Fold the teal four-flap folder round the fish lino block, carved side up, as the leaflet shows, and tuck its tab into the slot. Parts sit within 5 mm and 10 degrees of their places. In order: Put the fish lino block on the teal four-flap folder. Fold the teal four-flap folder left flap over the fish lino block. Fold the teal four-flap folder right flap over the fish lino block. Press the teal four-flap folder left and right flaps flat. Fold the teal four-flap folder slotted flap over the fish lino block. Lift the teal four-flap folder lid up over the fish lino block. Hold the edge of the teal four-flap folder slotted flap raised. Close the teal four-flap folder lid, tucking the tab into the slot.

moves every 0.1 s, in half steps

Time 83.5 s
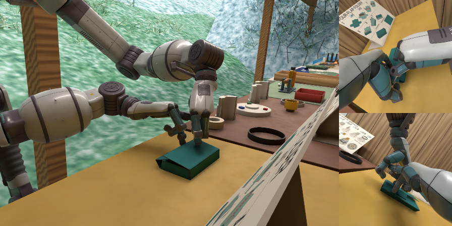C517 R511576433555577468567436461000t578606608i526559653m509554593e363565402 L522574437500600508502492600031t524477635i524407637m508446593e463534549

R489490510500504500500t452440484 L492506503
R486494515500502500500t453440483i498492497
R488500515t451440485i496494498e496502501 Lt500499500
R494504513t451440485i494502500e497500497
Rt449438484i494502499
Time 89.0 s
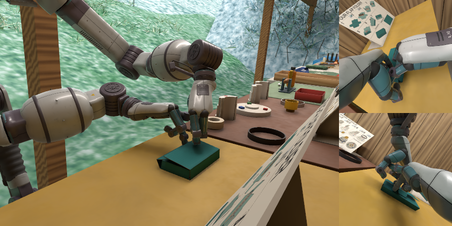C517 R511577433555577467566436460000t580607605i524568656m509554593e363565404 L521573437501600508502492600030t524477634i524407636m508446593e462534549

Rt450436485i496491496
R506506498t451437485i497491497
Rt451437485i497490496
Rt451438485i497489496
Rt451438485
R502508499t448436484i497488496 L501506497
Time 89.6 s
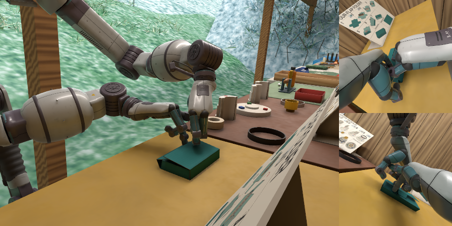C517 R511577433555577467566436460000t580607605i525566655m509554593e364565404 L521574437500600508502492600029t524477634i524407636m508446593e462534549

Rt449436483i497488495 L502510499t500501500
Rt451438484i498486495 L502512499
Rt452439482 L502512499i499499500
Rt462448488i499485494 L500512500
Rt465451489 L501512502i499498501
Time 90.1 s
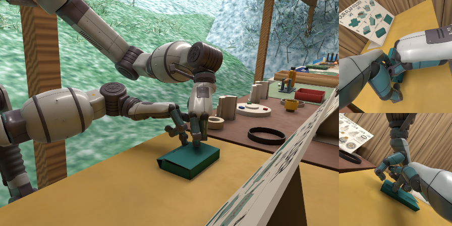C517 R511577433555577467566436460000t576605609i525565655m509554593e364565404 L522575437501600508502492600030t524478634i524408635m508446593e462534549

Rt462449488 L501512502t500499500
Rt454438485i500485494
Rt452437485i501483494
Rt452438485 Lt500500501
Rt451438485
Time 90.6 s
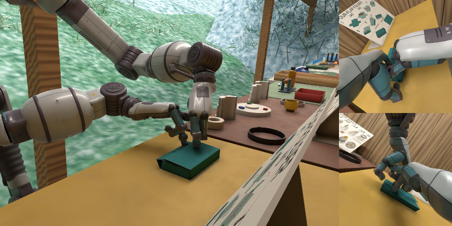C517 R511577433555577467566436460000t580607605i525564655m509554593e364565404 L522575437501600507501493600030t524477634i524406636m508446593e462534550

Rt449437484i503481493
Rt449437484i500479491
Rt451439485i500479491 L499510498
Rt453440483i498480491 Li499499502
Rt453442482
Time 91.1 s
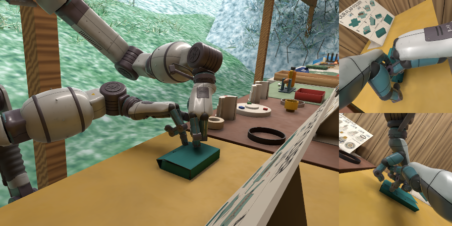C517 R511576432555577467565436460000t579603610i537558654m509554593e364565404 L522575437501600508501492600030t524477635i524408636m508446593e462534549

Rt452442481 Lt500500499
Rt452443481
Rt450441480i488485492 L500510500
Rt450441480 Li499498502
Rt452443482 Li499497502
Rt452442481
Rt452443482
Rt450441479
Rt450442480i489486492 Li499496502
Rt450442479 L500512500
Rt450441479 L500514500t500500501
Rt452443481
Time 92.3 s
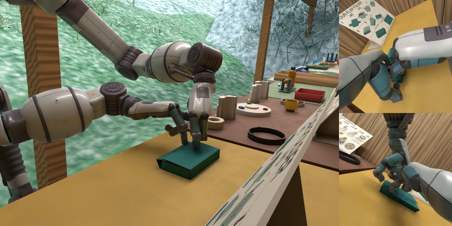C517 R512576432556576468565436460000t579603610i536557653m509554593e364565404 L522575437501600507502493600030t524477635i524408636m508446593e462534549

Rt452443482i489492496 Li499495502
Rt452442481i489485493 Lt501500500
Rt452443482i490486492
Rt454442480i496485493
Rt453443481
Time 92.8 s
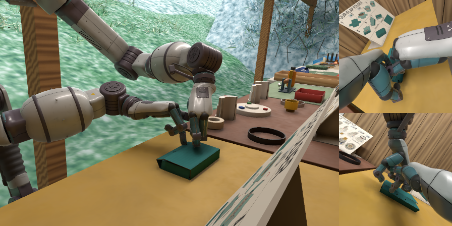C517 R511576433556577468565436460000t578603611i535555652m509554593e364565404 L522575437501600507501493600030t524477635i524407636m508446593e462534549

Rt453444481
Rt453443481 Li499495503
R502512499t453443480 L500510500
R501504496t451442479i489487493 L498504501t499500500
R497496492t451442479i494490495 L498500501t499500499
R490492489t452443481i490494497 L498500501i499495502
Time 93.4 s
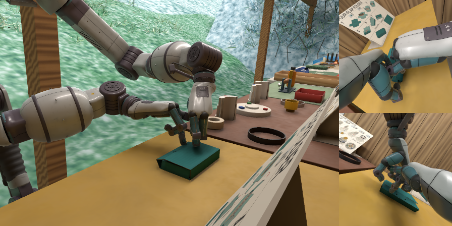C517 R511576432555577468566436460000t579603610i534554652m509554593e363565404 L521575437501600507501493600030t524477635i524406637m508446593e462534550

R480488490t459451488 L499500498
R464484496t462453489i489500499 Li499497501
R448484504t460452490i493504500e463510486
R429476508t452443488i494505501e450514484 Lt500500501i500500499
R412472508t449438487i494502500e436516482
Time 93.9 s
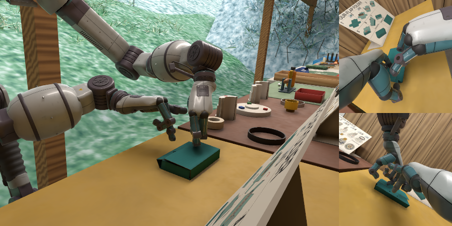C517 R501571431555577467566436461000t582607603i525561654m509554593e356567400 L521574437501600508502492600032t524477634i523403638m508446593e462534549

R402470505t454444492i495499499e429518485 Li500501499
R406470504t457448495i496498499e433514486 Li500502500
R422472502t457448495i496499499e447510487 Li500502500
R446478502t457448495i496501500 Li500503500
R473490501t455446494i497499499 L501504502i500502499
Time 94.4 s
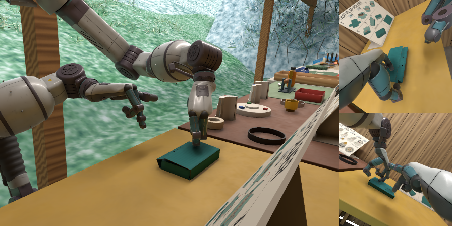C517 R480563432555577468566436461000t582607603i525564655m509554593e341570396 L521574437501600508502492600031t524477635i524405637m508446593e462534549

Rt455445493i497500500 Li500502499
Rt456447494i497498499 Li500502499
Rt456446494i498497499
Rt455446494i498498499
Rt455446494
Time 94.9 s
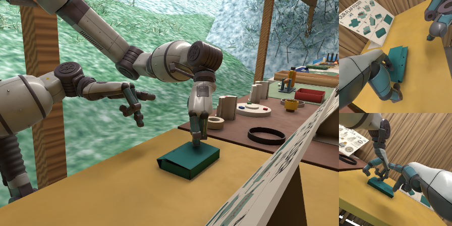C517 R479563432555577467566436461000t582607603i525565655m509554593e341570397 L521574437501600508502492600030t524477635i524407636m508446593e462534549

Rt453444492
Rt454446494i499497499 Li500500501
Rt454446494i498501500
Rt454446494
Rt454446494i499501500
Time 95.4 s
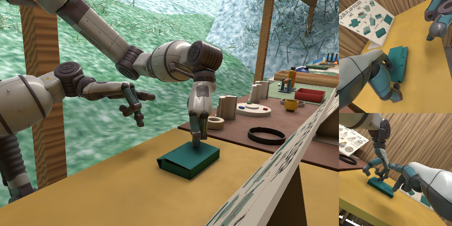C517 R479563432555577467566436461000t582607603i525566655m509554593e341570397 L521574437501600508502492600030t524477635i524407636m508446593e462534549

Rt452444492i499500500
Rt452443492
Rt453445493
Rt453445493 Li499499501
Rt453445494
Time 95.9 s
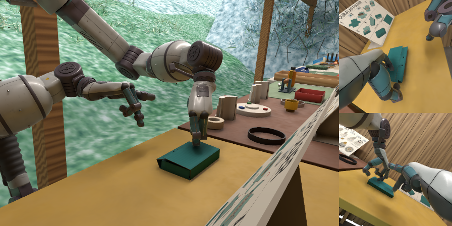C517 R479563432555577467566436461000t582607603i525567656m509554593e341570397 L521574437501600508502492600030t524477635i524407637m508446593e462534549

Rt454446495i499503501
Rt454445510i498515503m500501508 Li500499500
Rt453432533i497535503m499506529
Rt450419542i502545500m497535554
Rt450393542i502542496m496563551
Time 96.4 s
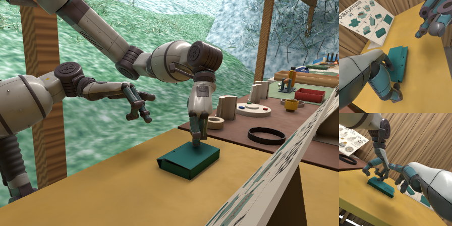C517 R479563432555577467566436461000t582609602i524606658m505570636e341570397 L521574437501600508502492600030t524477635i524407636m508446593e462534549

Rt445377544i505531495m497567532
Rt443372546i503520495m502545509 Li500499500
Rt445374544i502511497m501521500
Rt448376543i501505498m501507499
Rt443375542i501502499
